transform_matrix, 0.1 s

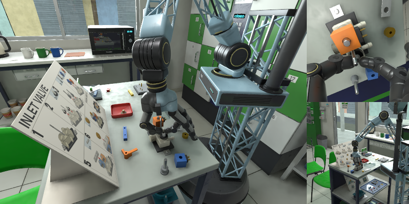R 415 420 61, -17 0 -99, -99 2 17, 4, tips 0 -16 158, 30 100 173, 0 12 160, -30 101 173. Camera 446 834 427, 2 -86 -50, -100 -4 2
matrix: -0.018 -0.985 -0.171 0.415 -1.000 0.019 -0.001 0.420 0.004 0.171 -0.985 0.061; gripper: 0.004; thumb: 0.000 -0.016 0.158; index: 0.030 0.100 0.173; middle: 0.000 0.012 0.160; ring: -0.030 0.101 0.173

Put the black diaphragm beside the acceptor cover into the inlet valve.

matrix: -0.018 -0.986 -0.163 0.415 -1.000 0.019 -0.005 0.420 0.008 0.163 -0.987 0.060; gripper: 0.000; thumb: 0.000 -0.013 0.157; middle: 0.000 0.008 0.158; ring: -0.030 0.100 0.173
